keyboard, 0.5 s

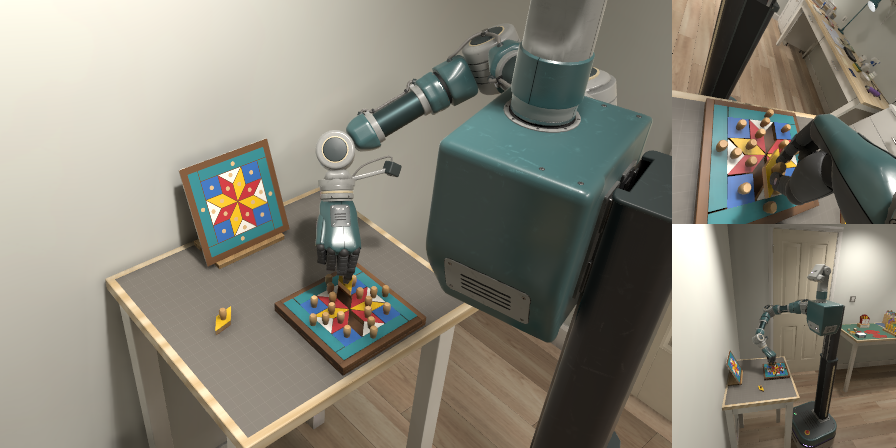R 45 844 961, 0 100 -1, 10 -1 -100, 3, tips 15 32 124, 16 56 126, 6 45 64, -10 42 57, -22 41 52. Camera 923, 2 61 80, 100 -3 0

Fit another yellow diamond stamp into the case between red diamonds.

> a1 f16 s1 k1 q1 x3
